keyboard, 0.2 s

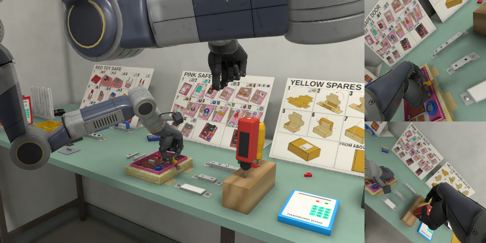R 91 135 757, 0 100 0, 41 0 91, 4, tips 18 33 106, 18 61 108, 6 44 74, -10 40 66, -21 39 59. L -34 387 940, 0 100 0, -57 0 -82, 0, tips 18 -35 106, 19 -56 108, 7 -45 63, -10 -43 56, -22 -42 51. Base. Camera 428, 0 27 96, 100 1 0

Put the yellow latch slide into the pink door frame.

L> f1 x1
